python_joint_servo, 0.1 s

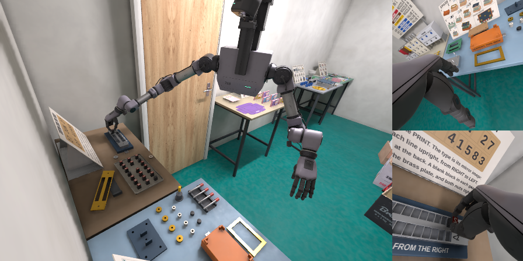R joints -7 57 61 43 -34 33, 356 -779 76, 1 0 -100, 70 -71 1, 3, tips 15 33 124, 21 59 125, 5 44 63, -12 42 56, -28 40 51. L joints 3 30 117 25 -80 13, 487 386 198, 0 0 -100, -100 0 0, 96, tips 15 12 123, 26 -105 124, 5 -106 125, -16 -106 122, -40 -102 103. Torso joints 594. Base. Camera 1214 162 795, -81 -29 -51, -38 92 8
right.servo_j([-0.129, 0.994, 1.068, 0.751, -0.589, 0.581])
right.gripper.move(0.003)
right.move_thumb(0.015, 0.033, 0.124)
right.move_index(0.021, 0.059, 0.125)
right.move_middle(0.005, 0.044, 0.063)
right.move_ring(-0.012, 0.042, 0.056)
right.move_little(-0.028, 0.040, 0.051)
left.servo_j([0.058, 0.528, 2.036, 0.439, -1.397, 0.232])
left.gripper.move(0.096)
left.move_thumb(0.015, 0.012, 0.123)
left.move_index(0.026, -0.105, 0.124)
left.move_middle(0.005, -0.106, 0.125)
left.move_ring(-0.016, -0.106, 0.122)
left.move_little(-0.040, -0.102, 0.103)
torso.move(0.594)
base.move(0.000, 0.000, 0.000)

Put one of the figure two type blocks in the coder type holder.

right.servo_j([-0.063, 0.976, 1.018, 0.753, -0.622, 0.524])
right.gripper.move(0.000)
right.move_thumb(0.016, 0.042, 0.121)
right.move_index(0.021, 0.050, 0.122)
right.move_ring(-0.011, 0.041, 0.056)
right.move_little(-0.027, 0.039, 0.052)
left.servo_j([0.060, 0.527, 2.035, 0.439, -1.397, 0.231])
